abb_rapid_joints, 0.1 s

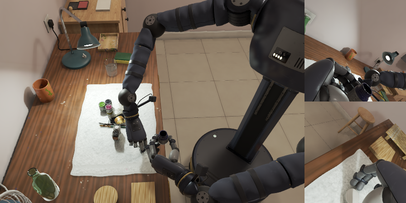R joints 56 57 -91 75 122 -35 -72, 513 -315 767, 0 0 -100, 46 89 0, 43, tips 15 17 124, 23 75 125, 6 74 125, -10 40 63, -22 40 56. L joints 69 -2 -93 31 -8 65 156, 550 -168 1007, -74 -66 -16, -66 75 -1, 27, tips 15 -25 124, 21 -67 126, 4 -67 125, -12 -60 122, -27 -63 109. Torso joints 747. Camera 868 73 1653, -48 -44 -76, -67 74 0
T_ROB_R: MoveAbsJ [55.9,57.1,-91.5,75.1,121.9,-34.6,-72.4], vmax, fine, tool0;
T_ROB_R: g_MoveTo 42.9;
T_ROB_R: Set_thumb [14.7,16.6,124.1];
T_ROB_R: Set_index [23.4,75.0,125.1];
T_ROB_R: Set_middle [6.0,74.1,124.7];
T_ROB_R: Set_ring [-10.2,40.3,63.2];
T_ROB_R: Set_little [-22.1,40.4,55.7];
T_ROB_L: MoveAbsJ [68.8,-2.4,-93.4,30.6,-7.7,64.9,155.7], vmax, fine, tool0;
T_ROB_L: g_MoveTo 26.7;
T_ROB_L: Set_thumb [15.1,-25.4,124.4];
T_ROB_L: Set_index [20.8,-67.0,125.7];
T_ROB_L: Set_middle [3.7,-67.3,125.4];
T_ROB_L: Set_ring [-12.4,-60.3,121.9];
T_ROB_L: Set_little [-27.2,-62.6,108.9];
Set_torso [747.2];

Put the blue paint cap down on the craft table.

T_ROB_R: MoveAbsJ [56.6,57.7,-91.7,76.4,121.2,-34.6,-71.1], vmax, fine, tool0;
T_ROB_R: g_MoveTo 51.1;
T_ROB_R: Set_thumb [14.7,13.3,124.1];
T_ROB_R: Set_index [23.1,79.5,125.1];
T_ROB_R: Set_middle [6.0,77.7,124.7];
T_ROB_R: Set_ring [-10.2,40.4,65.1];
T_ROB_R: Set_little [-21.2,38.8,58.3];
T_ROB_L: MoveAbsJ [68.8,-2.3,-93.4,30.8,-7.7,64.8,155.7], vmax, fine, tool0;
T_ROB_L: g_MoveTo 11.5;
T_ROB_L: Set_thumb [15.6,-40.6,120.5];
T_ROB_L: Set_index [20.5,-55.9,122.9];
T_ROB_L: Set_middle [4.1,-62.4,124.0];
T_ROB_L: Set_ring [-12.4,-61.0,121.9];
